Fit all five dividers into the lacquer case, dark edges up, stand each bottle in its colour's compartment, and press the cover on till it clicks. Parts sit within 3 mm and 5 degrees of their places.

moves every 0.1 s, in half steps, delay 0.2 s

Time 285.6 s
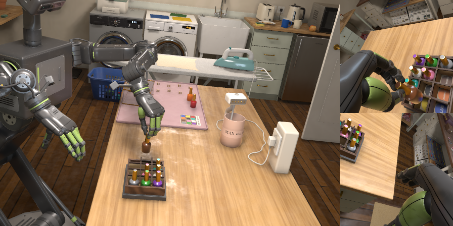C524 R434639484500600500597500476096t515488623i521606624m504606625r487607622l472604602e341607463 L491649532504600496428506569005t515462623i524440626m506445624r490457556l478458551e483603631

L476502449e485494440
L484500472i498506498e490494466
L491498489t501491497
Lt501492497
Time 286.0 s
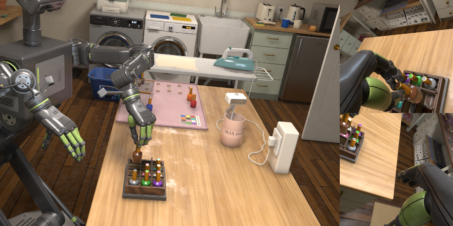C524 R434639484500600500597500476096t515488623i521606624m504606625r487607622l472604602e341607463 L487649522505600496428506569005t515463624i524440626m506445624r490457556l478458551e480602618

L499498503t500493497i499505498
Lt500494498m500502500
Lt500493498
Lt501491497i499507498m500503499
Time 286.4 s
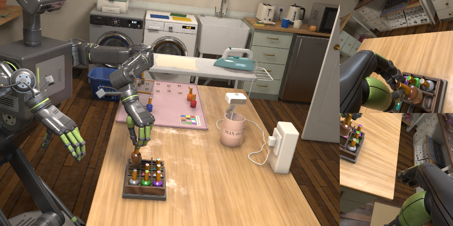C524 R434638485500600500597500476096t515488623i521606624m504606625r487607622l472604602e341607463 L487649522505600496428506569006t515463624i524439625m506445624r490457556l478458551e480602618

L499498506t501490496
Lt501490497
Lt500491497
hold
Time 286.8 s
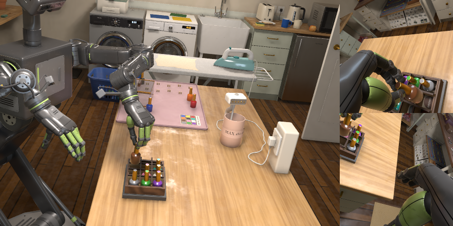C524 R434638485500600500597500476096t515488623i521606624m504606625r487607622l472604602e341607463 L487650522505600495428506569005t515463623i525440625m506446625r490457556l478458551e480602618

hold
L499508506i498506499
L498524508496500498500m500502499
L499538510495500496500t501492498
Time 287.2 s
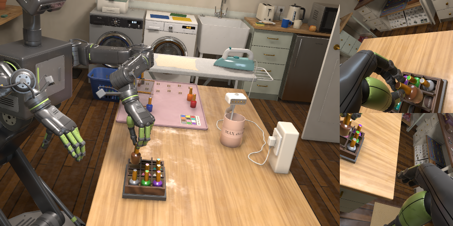C524 R434638484500600500597500476096t515488623i521606624m504606625r487607622l472604602e341607463 L487650522505600496428506569005t515463624i524440626m506446625r490457556l478458551e480603618

L499546510495500496500i499506498
L499544506496500498500t500493498
L498540504t500494498i499504498m500501499r500500501
L499540503t500495499i499503499l500500501
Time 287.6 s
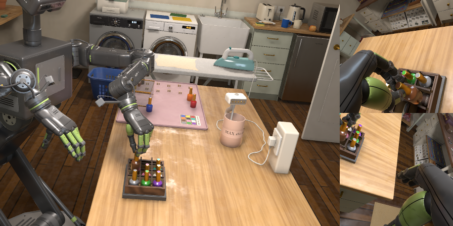C524 R434638485500600500597500476096t515488623i521606624m504606625r487607622l472604602e341607463 L487660523507599492429510569005t515463624i524440626m506445625r490457556l478458551e481609620

L499540503r500500502l501501502e500520496
L499536503i499505499e499514498
L499528503t500494498
L499514503t500495498i499505499m500501500
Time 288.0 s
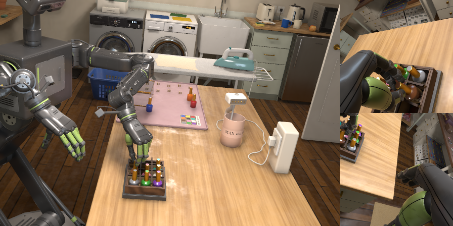C524 R434639484500600500597500476096t515488623i521606624m504606625r487607622l472604602e341608463 L487670523507599492429510569006t515463624i524439626m506445624r490457558l479459552e481614620

Lt500496498i499503499r500501501
Lt500495498i499504498l500500501
L499502503500500500500t501494498i499505498
L499502503i499504499
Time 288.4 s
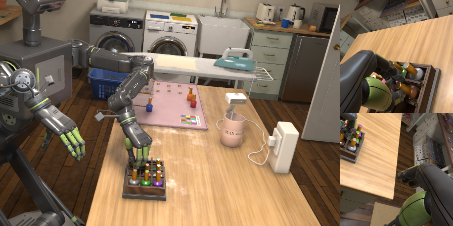C524 R434638485501600500597500476096t515488623i521606624m504606625r487607622l472604602e341607463 L487671523507599492429511569006t515463624i524440626m506445624r490458559l479459553e481615620

Lt500498500i500501500l500500499
Lt500501500i500499500m500499500
Lt500504500i500497500m500496500
Lt500505500i500495500m500494500
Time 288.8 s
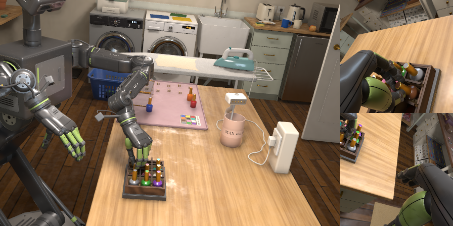C524 R434638485500600500597500476096t515488623i521606624m504606625r487607622l472604602e341607463 L487671523507599492429511569008t515464624i524439626m506445624r490458559l478459553e481615620

Lt500507500i499495500m500491501r500500502l501501503
Lt500504501i499498500r500502503l500501504
Li500501500r500503504l500501503
L498494504r500502503l500500502
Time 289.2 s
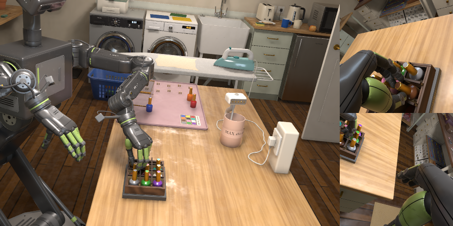C524 R434639484500600500597500476096t515488623i521606624m504606625r487607622l472604602e341608463 L487671523507599492429511569021t515471624i524434626m506436625r490459561l478460555e481615620

L499484503i500501500r500500502l500500502
L500472504r500500502
L505462518500496500500r500500502l500500502
L508458538500494500500t500502500i500498500m500498500r500500502
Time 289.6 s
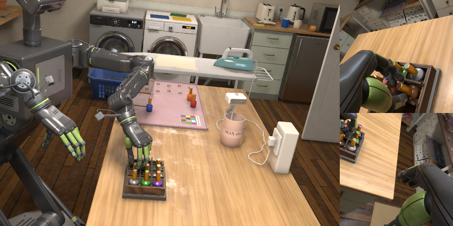C524 R434638484500600500597500476096t515488623i521606624m504606625r487607622l472604602e341608463 L487668524507599492429511569020t515471625i524436626m506436625r490461564l478460557e482613620

L516468568500488500500r500499501l501500501
L522484593500484500500m500498500r500499501l501500501e511486576
L526492602500482500500e507488581
L527496604501480502500e503494586
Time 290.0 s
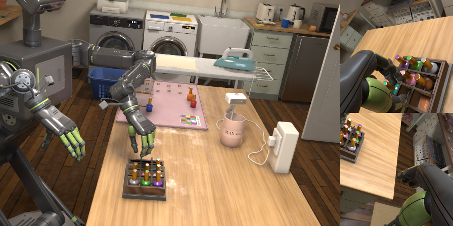C524 R434638485500600500597500476096t515488623i521606624m504606625r487607622l472604602e341607463 L491662540508599492422511561024t515473625i524434626m506434625r490460566l479460559e484610632

L525498605501480502500e497496583
L524498606501480502500e492500586
L522500607501480502500e486498588
L522498605500480500500
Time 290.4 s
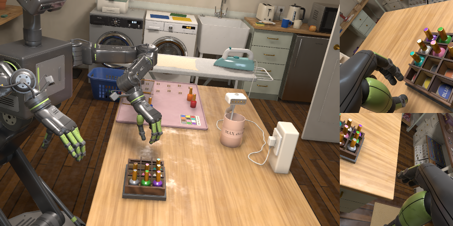C524 R434638485500600500597500476096t515488623i521606624m504606625r487607622l472604602e341608463 L497662563508599494413510549024t515473625i524434626m506433625r490460566l479460559e483609652

L521500606503480501500
L521496606503480501500
L518498605500480500500
L516500606500478500500e456498583
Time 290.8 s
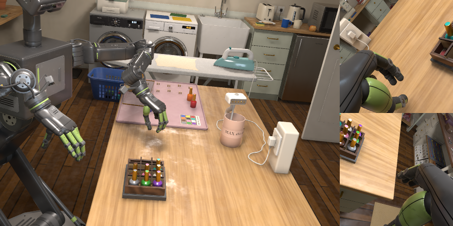C524 R434638485500600500597500476096t515488623i521606624m504606625r487607622l472604602e341608463 L501662583509599496407510537024t515473625i524434626m506433625r490460566l479460559e477609672

L516498606501478502500
L514496606501480502500
L514498606500480500500
L512500607500480500500
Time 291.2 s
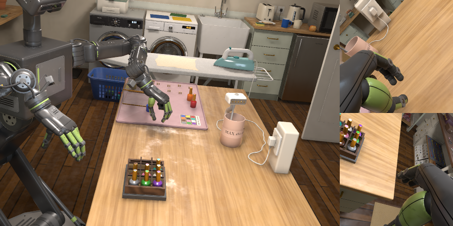C524 R434638485500600500597500476096t515488623i521606624m504606625r487607622l472604602e341608463 L505662610509600497402510519024t515473625i524434626m506433625r490460566l479460559e466610690

L509498606503478501500
L507498607503478501500
L506498605500478500500
L504498605500478500500
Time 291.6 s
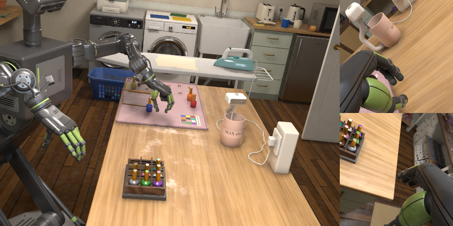C524 R434638485500600500597500476096t515488623i521606624m504606625r487607622l472604602e341608463 L507661631509600499401509505024t515473625i524434626m506433625r490460566l479460559e451613705

L504498605501480502500
L502498606500480500500
L499498605500478500500
L497498606500478500500
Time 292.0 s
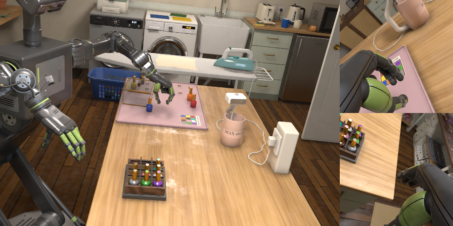C524 R434638485500600500597500476096t515488623i521606624m504606625r487607622l472604602e341608463 L507661654509600500401509489024t515473625i524434626m506433625r490460566l479460559e433614714

L496498605501478502500e433510517
L494498604501478502500e439512513
L492498605502476499500e442508509
L489498605502478499500e441508508
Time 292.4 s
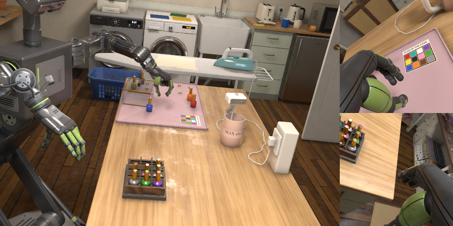C524 R434638485500600500597500476096t515488623i521606624m504606625r487607622l472604602e341608463 L506661681508600502405508470024t515473625i524434626m506433625r490460566l479460559e418616718

L486498604500478500500e450506504
L484500604500478500500e453506502
L479500604501478502500e453506502
L478496602500478500500e461504499
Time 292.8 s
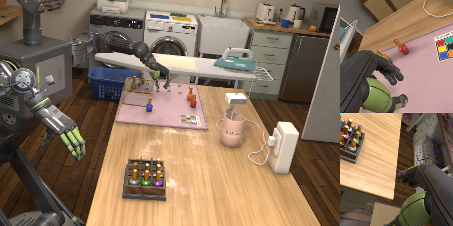C524 R434638485500600500597500476096t515488623i521606624m504606625r487607622l472604602e341608463 L502661704508600503411508455024t515473625i524434626m506433625r490460566l479460559e406618719

L474498600500478500500e463508498
L474498600500476500500
L471498599501476502500
L466498598503478501500
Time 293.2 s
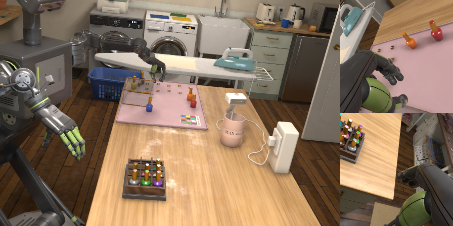C524 R434638485501600500597499476096t515488623i521606624m504606625r487607622l472604602e341607463 L496661727506600504421507440024t515473625i524434626m506433625r490460566l479460559e398619719

L463498598502478499500
L463500598500478500500e482506498
L463500598501478502500e489508498
L463500598501478502500
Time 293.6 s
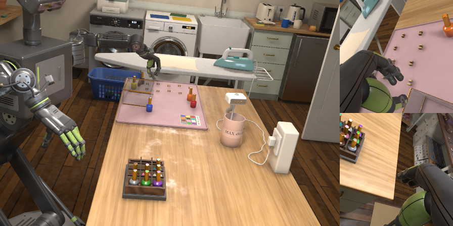C524 R434638485501600500597500476096t515488623i521606624m504606625r487607622l472604602e341608463 L489661747506600505430507429024t515473625i524434626m506433625r490460566l479460559e393619718

L463502598500478500500
L464504595502478499500
L467506588503480501500
L472508575501482502500
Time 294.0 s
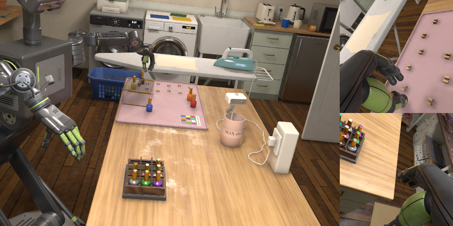C524 R434638485501600500597500476096t515488623i521606624m504606625r487607622l472604602e341607463 L479662771504600506445507417024t515473625i524434626m506433625r490460566l479460559e393619718

L480512551501488502500
L490514528502494499500
L497508509
hold
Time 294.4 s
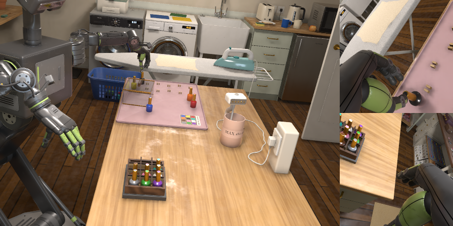C524 R434638485501600500597500476096t515488623i521606624m504606625r487607622l472604602e341607463 L475665781503600506451507413024t515473625i524434626m506433625r490460566l479460559e395619719

L501496497
hold
L501498497
L498504497
L495512496501498502500
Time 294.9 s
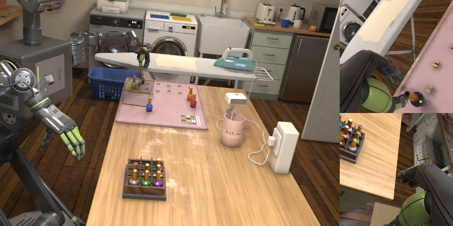C524 R434638485501600500597500476096t515488623i521606624m504606625r487607622l472604602e341607463 L475666782504600506451507413024t515473625i524434626m506433625r490460566l479460559e395619719

L493522497
L496530498t500497500i500502500m500501500e496518498
L498526497t500498500m500502500e500514500
L499518498
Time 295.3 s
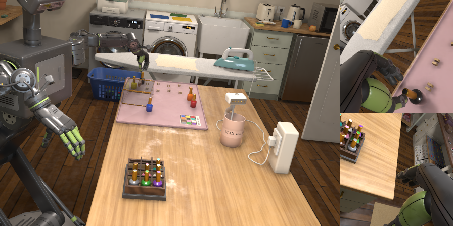C524 R434638485501600500597500476096t515488623i521606624m504606625r487607622l472604602e341607463 L474670781503600507452507413024t515473625i524434626m506433625r490460566l479460559e394621718

hold
hold
hold
Lt500494500i500506500m500505500
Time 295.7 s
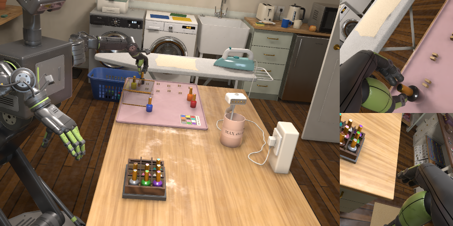C524 R434638485501600500597499476096t515488623i521606624m504606625r487607622l472604602e341608463 L473673782503600507452507413020t515471625i524436626m506435625r490460566l479460559e394622718

hold
Lt500494500i500507500m500505500
Lt500497499i500502499m500501499
Lt501491497i499505498m500503498r500500499l500500499
Lt502485495i498507497m500505497r500500497l500500497
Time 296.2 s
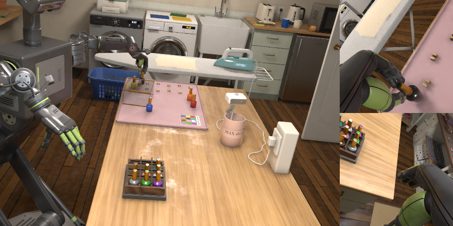C524 R434638485501600500597500476096t515488623i521606624m504606625r487607622l472604602e341608463 L473673781503600507452507413011t514466625i524441626m506441625r490460566l479460559e394622718

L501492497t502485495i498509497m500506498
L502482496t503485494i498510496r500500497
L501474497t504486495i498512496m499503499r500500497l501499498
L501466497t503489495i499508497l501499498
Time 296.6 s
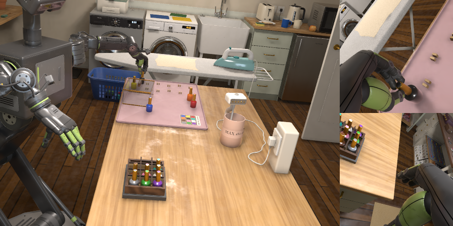C524 R434638485501600500597500476096t515488623i521606624m504606625r487607622l472604602e341608463 L474672781503600507452507413000t514459622i523443625m506446623r490460563l479460556e394621718

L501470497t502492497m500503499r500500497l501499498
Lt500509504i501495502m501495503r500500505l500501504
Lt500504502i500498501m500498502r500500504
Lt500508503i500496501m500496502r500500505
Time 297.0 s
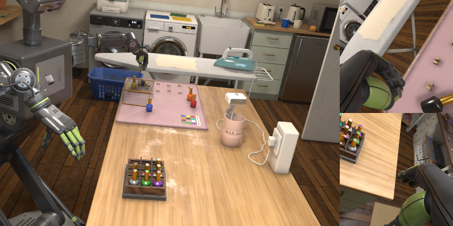C524 R434638485501600500597499476096t515488623i521606624m504606625r487607622l472604602e341608463 L474667781503600507452507413000t515454621i523447624m506446623r490460560l479459554e394620719

Li500499501m500500501
hold
hold
L503496493
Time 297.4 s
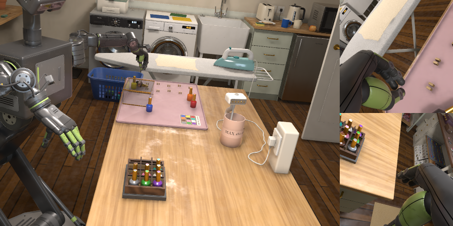C524 R434638485501600500597500476096t515488623i521606624m504606625r487607622l472604602e341608463 L474667781503600507452507413005t515463624i523443626m506443626r491460566l479461559e394620719

hold
hold
L501498497
hold
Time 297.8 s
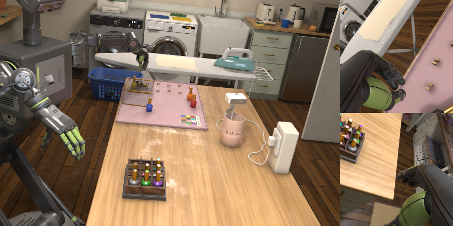C524 R434638485501600500597500476096t515488623i521606624m504606625r487607622l472604602e341608463 L474667781503600507452507413005t515463624i523443626m506443626r491460566l479461559e394620719

L501496497t500507500i500494500m500493500
L498488494500496500500t500510500i500490500m500490500
L496482486500492500500
L490482470500484500500
L484488458500476500500
L480494451500470500500
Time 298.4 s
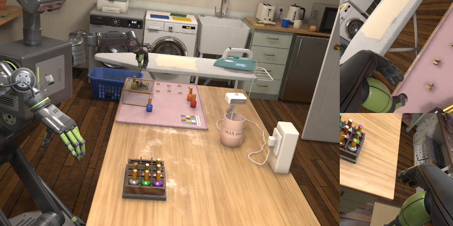C524 R434638485501600500597500476096t515488623i521606624m504606625r487607622l472604602e341608463 L473664778503600507458507410024t515472624i523434626m506434626r491460566l479461559e392619718

L479496445498468501500
L477498443498466501500
L477500446498466501500
L480502451498470501500e497504499
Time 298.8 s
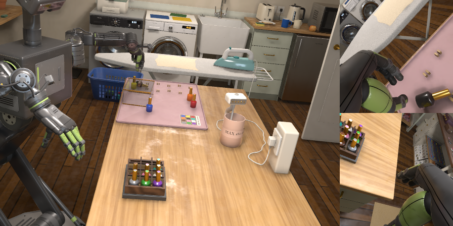C524 R434638485501600500597500476096t515488623i521606624m504606625r487607622l472604602e341608463 L467664765501600508484508402025t515473624i523433626m506433626r491460566l479461559e388617718

L483506456498474501500e500506500
L490514470498482501500e500506500
L496516483498490501500
hold
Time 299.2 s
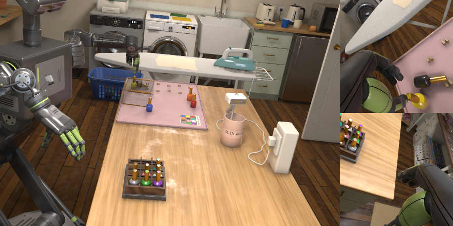C524 R434638485501600500597500476096t515488623i521606624m504606625r487607622l472604602e341608463 L464666757500600507501507400025t515473624i523433626m506433626r491460566l479461559e388618718

L501502497
hold
hold
L499512498
L497524499t500499500i500502500m500501500
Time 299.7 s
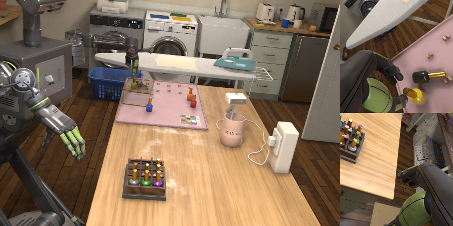C524 R434638485501600500597500476096t515488623i521606624m504606625r487607622l472604602e341608463 L464667757500600507502507400025t515473624i523433626m506433626r491460566l479461559e388619718

L497528499t500494499i500504499m500503499r499500499
L499526498t500499500i500502500m500501500r499500500
L502516499t500494499i500503499m500503499r500500499
Lt500501500i500499500m500501500r500500501
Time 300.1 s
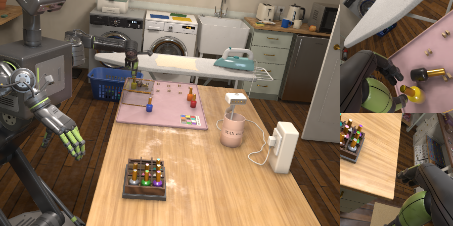C524 R434638485501600500597500476096t515488623i521606624m504606625r487607622l472604602e341608463 L463673757500600507502507400019t515470624i523436625m506435625r490460566l479461559e388619717

hold
Lt500498501i500504501m500504501
Li500504500m500504500
Li500505500m500505500
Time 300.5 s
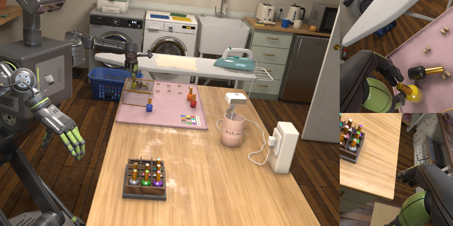C524 R434638485501600500597500476096t515488623i521606624m504606625r487607622l472604602e341608463 L463674757500600507502507400019t515470624i524436625m506437625r490460566l479461559e388619718

Lt500497500m500502500
Lt500494498i500504499m500503499r500499499
Lt501487496i499507498m500505498r500500497l500500498
L501496497t501490497
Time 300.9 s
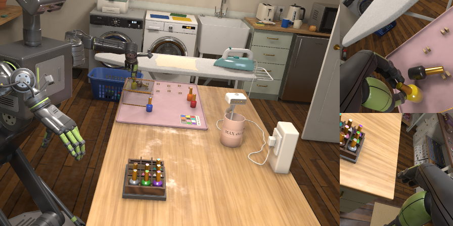C524 R434638485501600500597500476096t515488623i521606624m504606625r487607622l472604602e341608463 L463674757500600507502507400011t515467625i524440626m506441625r490460566l479461559e388619718

L501488497t502491497i499508497r500500497l501500497
L499478498i498509497m500502499r500500497
L500470500r500500497l501499498
L502466499t503491498r500500497l500500498
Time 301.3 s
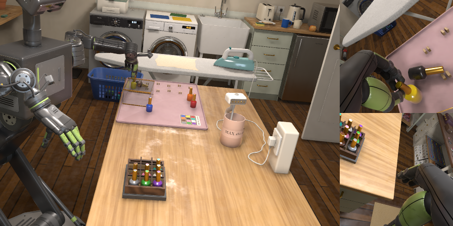C524 R434638485501600500597500476096t515488623i521606624m504606625r487607622l472604602e341608463 L463672757500600507502507400005t514463624i524440626m506446623r490460563l479461557e388619717

L501476497t503491497r500500497l500500498
Lt503490497i499509497m500501500l500500498
L502498499i499510497r500499497l500499498
Lt503491497l500499498
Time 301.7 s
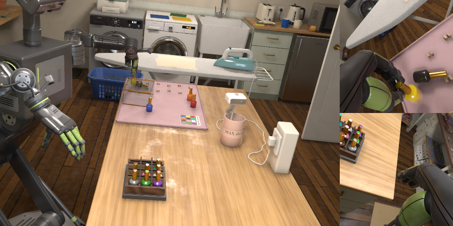C524 R434638485501600500597500476096t515488623i521606624m504606625r487607622l472604602e341608463 L463667757500600507502507400005t514463624i524440626m506447623r490460560l479460554e387618718

hold
Lt504492498r500499499l500499498
L501490497t504493498i497509497m500499500
L501478497r500499499
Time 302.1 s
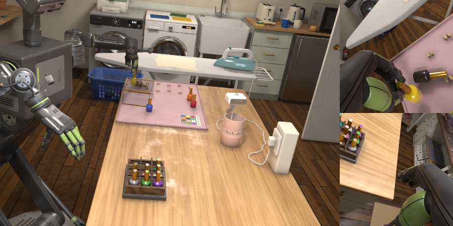C524 R434638485501600500597500476096t515488623i521606624m504606625r487607622l472604602e341608463 L463667757500600507502507400004t514463624i525441626m506448623r490459557l478459552e387618718

L503458493501502502500t504493498i498508497r499499499
L507436486501506502500e506494501
L514420470500510500500t503492498r499498499e508494502
L522416453500516500500t503491497i498509497
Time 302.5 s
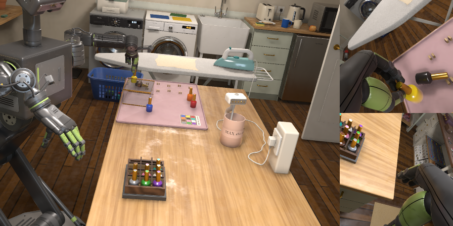C524 R434638485501600500597499476096t515488623i521606624m504606625r487607622l472604602e341608463 L464658756499600507500507400006t515464624i524441626m506447623r490458556l478458551e388617718

L531426437501524502500t503490497m500501500
L538440426500528500500t503489497i498510497
L543452415500532500500m500502500
L544466410500536500500
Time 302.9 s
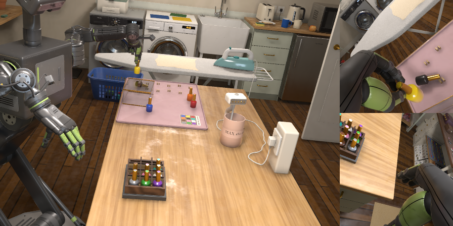C524 R434638485501600500597500476096t515488623i521606624m504606625r487607622l472604602e341608463 L470643743501600507483507402005t515464624i524441626m506447623r489457556l478458551e391614718

L544478410500536500500
L544486410500536500500t503493498i498509497m500499500e535504503
L544490410498536501500t503495499i498508498m500497501e543506503
L544496410498536501500t502496499i498507498r500500501l500500501
